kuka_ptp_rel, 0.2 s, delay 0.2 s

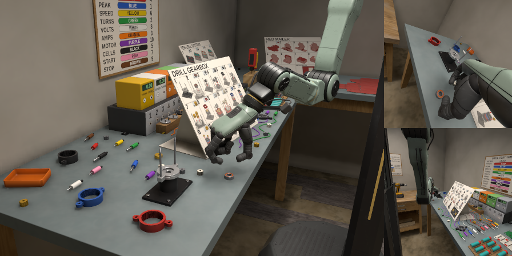R joints -78 15 94 -19 -77 30, 244 568 44, 0 0 -100, 67 74 0, 23, tips 22 27 129, 23 85 130, 8 53 90, -13 49 80. Torso joints 688. Base. Camera -103 1333 443, 49 -80 -34, -85 -53 1

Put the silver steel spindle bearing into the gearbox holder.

PTP_REL {A1 0.00, A2 -0.13, A3 -0.69, A4 -0.06, A5 0.78, A6 0.27}
GRIP(22.1)
SET_ring({ring_x 0.0, ring_y 0.0, ring_z 1.2})
